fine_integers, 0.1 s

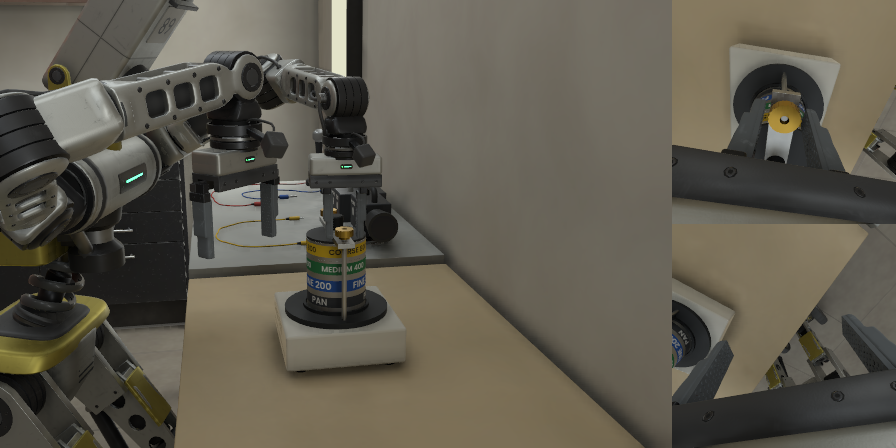R 340 -230 1053, 0 0 -100, -50 -86 0, 110. L 467 -38 1014, 0 -1 -100, -98 -18 0, 37. Base. Camera 537 -1068 1298, -8 96 -26, 100 8 0
34004,-22987,105336,-30318,8167,-5,11000,46654,-3843,101378,24114,-20080,65,3747,0,0,0

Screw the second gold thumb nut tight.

33998,-22983,105362,-30329,8151,2,11000,46633,-3867,101400,24802,-19227,67,47,-13,0,0
